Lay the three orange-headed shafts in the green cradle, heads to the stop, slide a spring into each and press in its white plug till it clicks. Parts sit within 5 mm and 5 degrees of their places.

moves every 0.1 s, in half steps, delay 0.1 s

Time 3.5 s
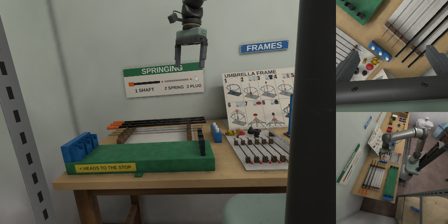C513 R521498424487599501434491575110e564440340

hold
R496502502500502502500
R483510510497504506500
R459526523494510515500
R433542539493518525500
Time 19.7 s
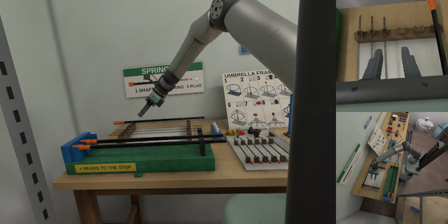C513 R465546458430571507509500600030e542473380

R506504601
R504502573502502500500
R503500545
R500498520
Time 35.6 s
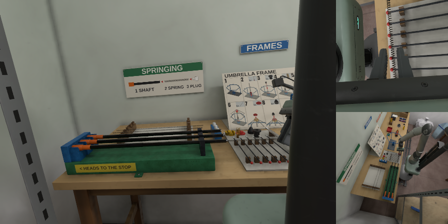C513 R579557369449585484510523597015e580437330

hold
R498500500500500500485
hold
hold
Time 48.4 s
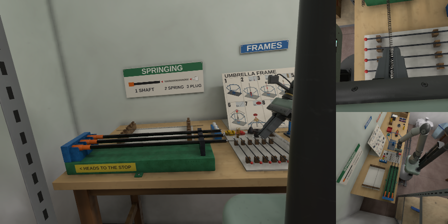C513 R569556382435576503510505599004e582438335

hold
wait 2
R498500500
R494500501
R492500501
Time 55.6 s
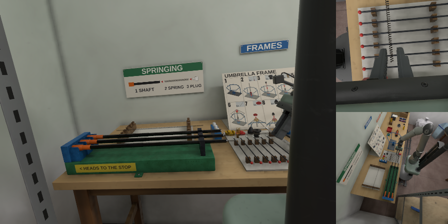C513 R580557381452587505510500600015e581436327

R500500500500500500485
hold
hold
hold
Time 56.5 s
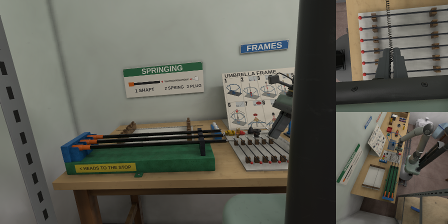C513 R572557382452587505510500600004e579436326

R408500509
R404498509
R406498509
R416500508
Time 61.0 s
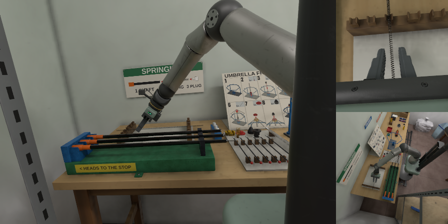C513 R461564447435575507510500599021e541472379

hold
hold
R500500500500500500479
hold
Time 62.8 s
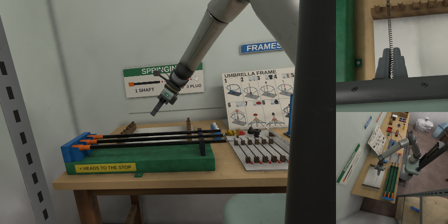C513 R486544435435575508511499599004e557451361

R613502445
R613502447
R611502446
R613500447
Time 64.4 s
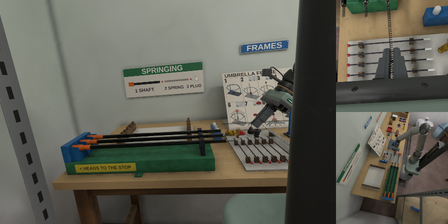C513 R570554394435575507510500599004e584439338

R500522500
hold
hold
hold
hold
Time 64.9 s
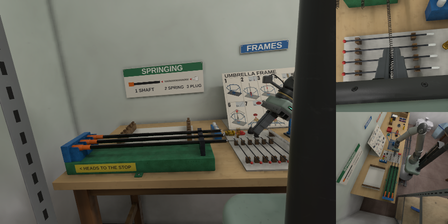C513 R570556394435576507510500599004e584440340

R496500502
R492500501
R490500501
R490500501
R492500501
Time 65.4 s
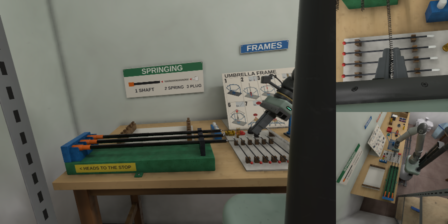C513 R568556394435576507510500599004e584440340

R494498501
R496498500
R498500500
hold
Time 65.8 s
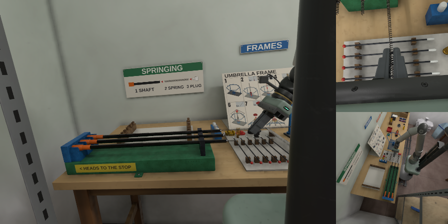C513 R567556394435576507510500599004e583439340

hold
R500500500
hold
R494500501
R482500502
R464500502
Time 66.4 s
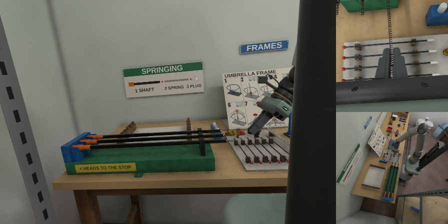C513 R565556394435576507510500599004e583439340

R443500505
R431500506
R427500508
R439498507500500500500
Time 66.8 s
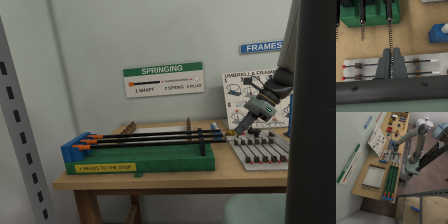C513 R551556396435576507510500599004e579439339

R457498503
R476500501500500500511
hold
hold
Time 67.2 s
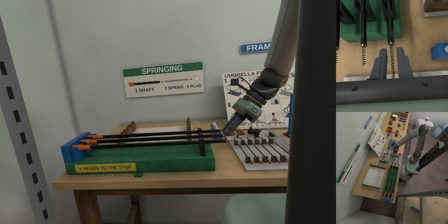C513 R545556396435576507510500599015e577439339

hold
R508500501
R518500498500500498500
R541502497499500494500
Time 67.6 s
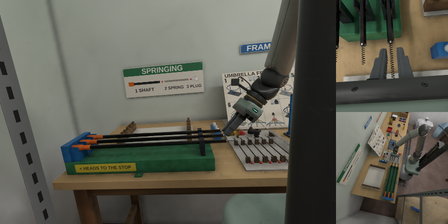C513 R547556396436576507510500599015e578439339

R565502493499500490500
R586502492500500486500
R598502489498500484500
R598504491498500484500
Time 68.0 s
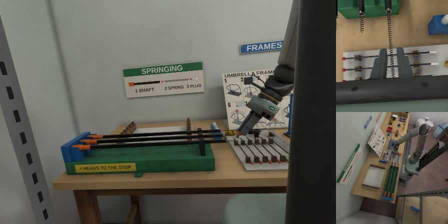C513 R564557394443582506510500599015e580438336

R592504491498500484500
R575504493497500488500
R551502496499500492500
R527502497
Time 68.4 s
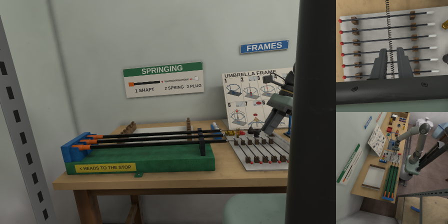C513 R580557393451587505510500599015e583438336

hold
R502500500500500498500
R500500500500500498485
hold
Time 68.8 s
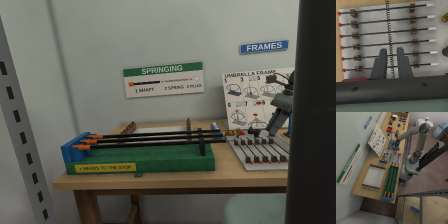C513 R582557392452588505510499599013e583438336

hold
hold
R498500502
R488500503
R471500503
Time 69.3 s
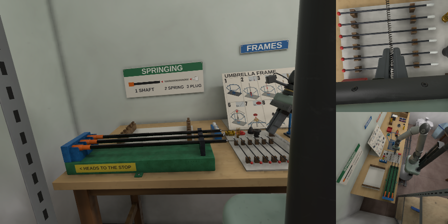C513 R581557393452588505510499599004e583438336

R445500504
R423500507
R406500509
R400498511
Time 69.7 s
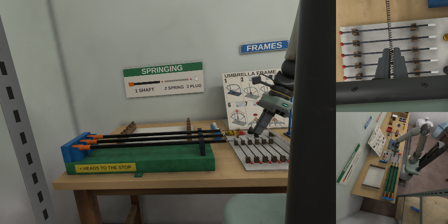C513 R566557394453588505510500599005e579437333

R404498509
R414498508
R437498505500500502500
R461500504500500502511
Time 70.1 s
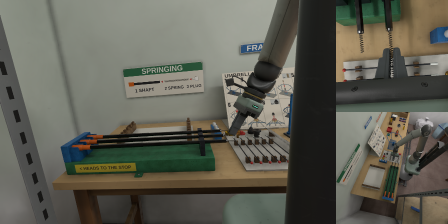C513 R547557396452588505510500599004e575437333

R484500502
hold
hold
R502500500
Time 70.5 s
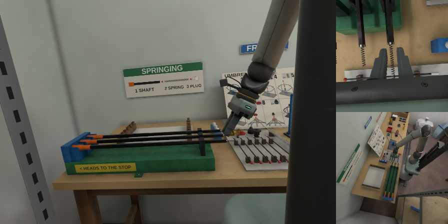C513 R545557396452588505510500599015e575437334

R512500499
R529500497
R555500494
R577500493
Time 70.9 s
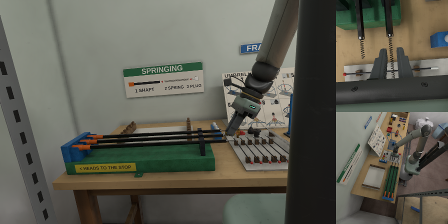C513 R552557395452587505510500599015e576437333

R589500492
R596500491
R594500491
R584500492
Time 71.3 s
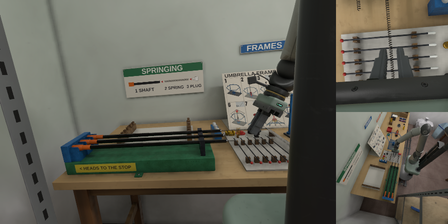C513 R572557393451587505510500599015e580437334

R561500495
R539500496
R516502498
R504502500
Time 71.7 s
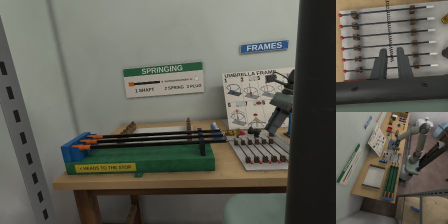C513 R582557392452587505510500599015e583438335

R500500500
R500500500500500500485
R500500500
hold
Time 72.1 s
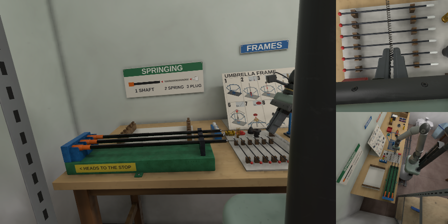C513 R582557392452587505510500599004e583438336

hold
R498500500
R488500503
R471500503
R447500506
R423500507
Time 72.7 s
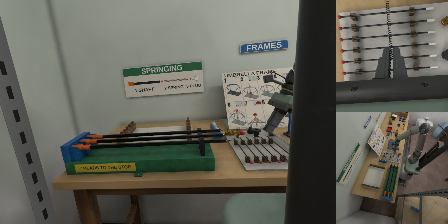C513 R575557393452587505510500599004e581438335

R409500507
R404498509
R406498509
R416500508
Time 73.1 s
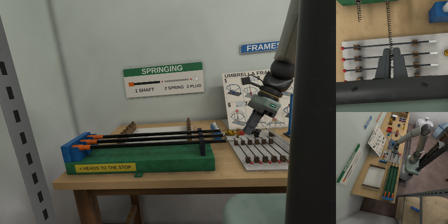C513 R557557395452588505510500600004e577437333

R439500505
R461500504500500500514
R482500502
hold
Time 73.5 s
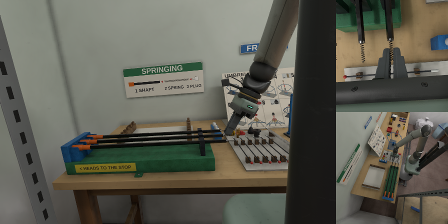C513 R545557396452588505510500599018e575437334

hold
hold
hold
R502484502
R501468508
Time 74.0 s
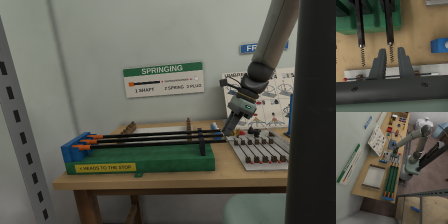C513 R545557396452588505510500599018e575437333

R500450518501498494500
R499444526501496488503
R495464530501490474500
R492490537503486460504
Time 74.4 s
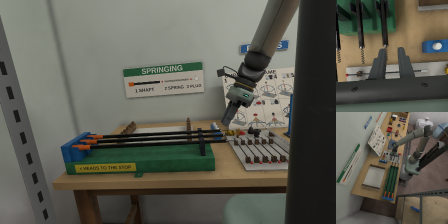C513 R545546401462592504506498600021e574436328

R489506545504482450500
R488508549504480444504
R488508551505480440500e450518553
R488506551507480440500
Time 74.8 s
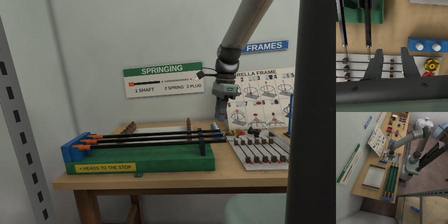C513 R543547412501600503490497599029e566439338

R488506549506480444500
R493504545506482450503
R494502532504488462500
R496500518503494478500
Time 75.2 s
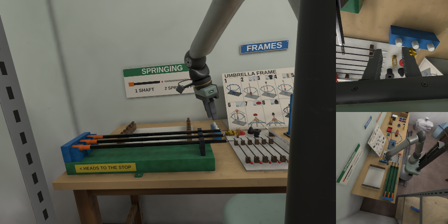C513 R540548421535593509477499597032e554444347

R499500510501496490500
hold
hold
hold
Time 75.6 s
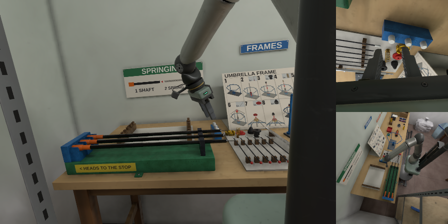C513 R540548422539591511475500597032e553445349

R504504500500500496500
R508508501501500492500
R514518502504500484500
R520524504507500479500
R521528507507500475500
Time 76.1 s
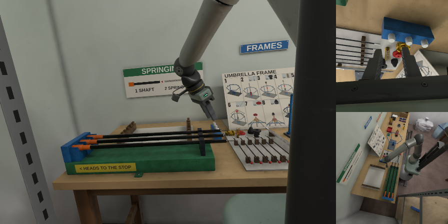C513 R543551422547587512475500597032e549447351

R524528505507500475500
R520532504504500480500
R516534504504500486500
R510532501
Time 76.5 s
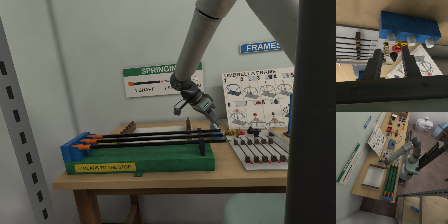C513 R547557424561578516475500597032e542452355

R504526500500500498500
R502514500
R500504500
hold
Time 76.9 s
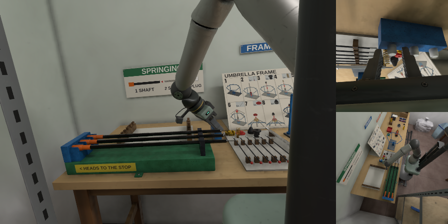C513 R548562424562577516475500597032e541453357

R500500500500500500468
hold
hold
hold
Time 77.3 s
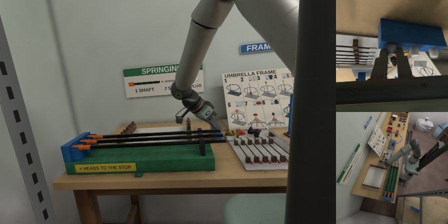C513 R548562424562577516475500597013e541453357

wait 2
R500486500
R500468498
R502444496499502506500
R503430492498504514500
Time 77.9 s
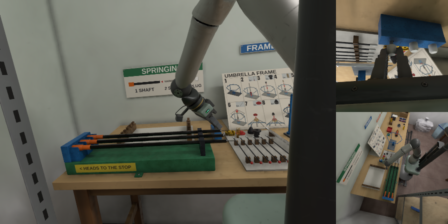C513 R548555423561578516475500597013e544450353

R506444485497506526500
R509472475497506540500
R512494467496508552500
R512504463495512558500
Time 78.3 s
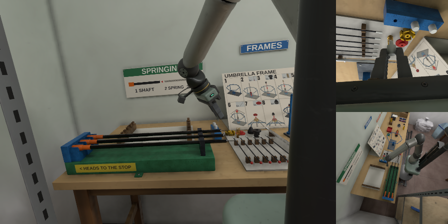C513 R550547418538592512481496598013e557442343

R510508463493512560500
R510506463493510562500
R510504463495512562500
R510502463495512562500
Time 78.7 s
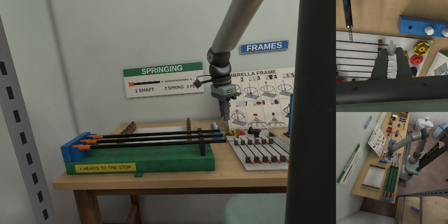C513 R552549411499600506491494599013e570438334

R510500463495512562500
R510500465495512562500
R510496467495510562500
R510498467495510562500
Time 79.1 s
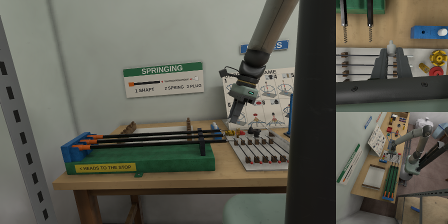C513 R555549403455589505503496600013e576437332

R506512468498508554500
R501526470499506542500
R497532477499504528500
R494530485500500514500
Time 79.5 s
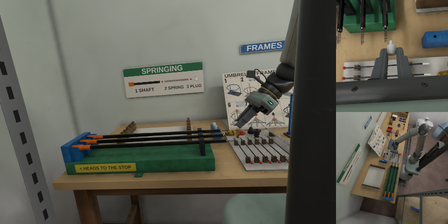C513 R556552396426567507510500600013e582440342

R495518493
R498506498500500500500
R500500500
hold
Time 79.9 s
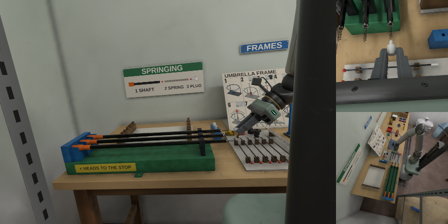C513 R555555395424564508510500600013e583441345

hold
R490500501
R478500501
R468500502
R465500504
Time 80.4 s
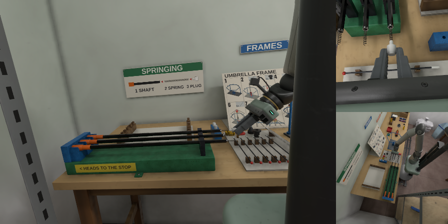C513 R552555395424565508510500600013e582441344

R467500504
R474500501
R480500502
R478500501
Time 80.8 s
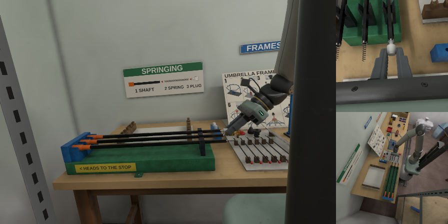C513 R546555396424565508510500599013e580441344

R478500501
R478500501
hold
hold
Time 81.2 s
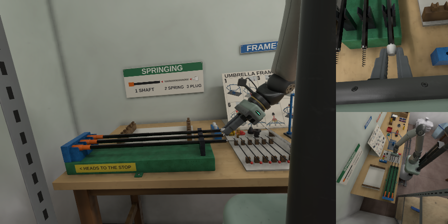C513 R544555396425565508510500599013e579440344

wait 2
R484500500
R488500501
R492500499
R496502500
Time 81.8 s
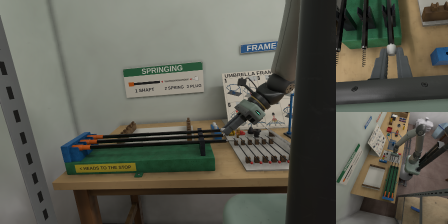C513 R544555396425565508510500599013e579440344

R496502500
R496500500
hold
hold
R500500500500500500500
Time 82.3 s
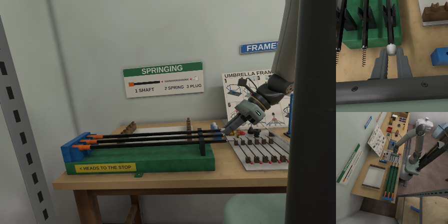C513 R544555396424565508510500599013e579441344

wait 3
R500500500500500500515
hold
hold
R502490502500500502500
